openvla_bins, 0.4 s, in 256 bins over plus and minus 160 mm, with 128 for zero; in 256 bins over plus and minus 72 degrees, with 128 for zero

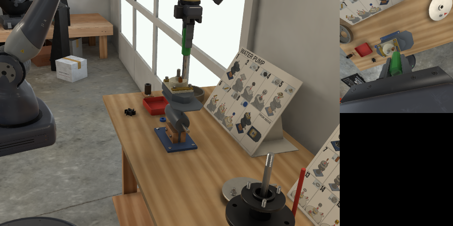R 54 -223 1222, -5 90 43, 25 43 -87, 25. Base. Camera 700, 4 -90 -43

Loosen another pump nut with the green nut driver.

112 131 123 124 205 164 0 128 128 128
